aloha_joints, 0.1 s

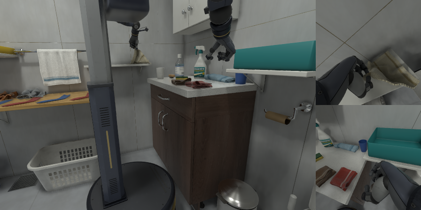R joints -21 74 -22 123 38 -19 71, 369 -248 1003, -2 60 -80, 99 -8 -9, 18, tips 17 24 106, 17 70 108, 7 43 74, -10 41 66, -22 39 60. L joints 83 113 -101 111 49 -74 98, 274 661 1118, -1 -2 -100, -4 -100 2, 0, tips 17 -37 106, 19 -54 106, 6 -45 63, -10 -43 56, -22 -42 51. Torso joints 899. Base. Camera -162 -812 1000, 38 89 -26, 91 -41 -3
[1.441, 1.966, -1.760, 1.946, 0.852, -1.298, 1.710, 0.00, 0.017, -0.037, 0.106, 0.019, -0.054, 0.106, 0.006, -0.045, 0.063, -0.010, -0.043, 0.056, -0.022, -0.042, 0.051, -0.363, 1.297, -0.387, 2.142, 0.665, -0.334, 1.239, 0.18, 0.017, 0.024, 0.106, 0.017, 0.070, 0.108, 0.007, 0.043, 0.074, -0.010, 0.041, 0.066, -0.022, 0.039, 0.060, 0.899, 0.000, 0.000, 0.000]

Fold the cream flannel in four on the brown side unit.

[1.447, 1.981, -1.697, 1.952, 0.904, -1.329, 1.632, 0.00, 0.018, -0.046, 0.101, 0.020, -0.047, 0.103, 0.006, -0.045, 0.063, -0.010, -0.043, 0.056, -0.021, -0.041, 0.051, -0.363, 1.297, -0.386, 2.142, 0.665, -0.334, 1.240, 0.18, 0.017, 0.024, 0.107, 0.017, 0.070, 0.107, 0.007, 0.043, 0.074, -0.010, 0.041, 0.066, -0.021, 0.039, 0.060, 0.899, 0.000, 0.000, 0.000]
